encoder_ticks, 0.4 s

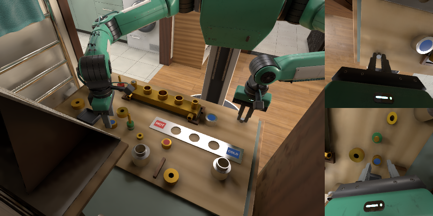R joints 71 47 -65 78 75 -97 -80, 684 -378 55, 1 1 -100, 95 30 1, 48. L joints 91 31 -101 109 -93 80 -111, 521 86 35, 1 0 -100, -17 -98 -1, 15. Torso joints 548. Camera 1076 -76 560, -69 -19 -70, -27 96 1
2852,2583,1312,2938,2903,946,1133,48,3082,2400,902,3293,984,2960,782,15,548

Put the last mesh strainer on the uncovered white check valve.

2852,2584,1312,2938,2903,946,1134,48,3100,2372,921,3281,1010,2981,795,8,548
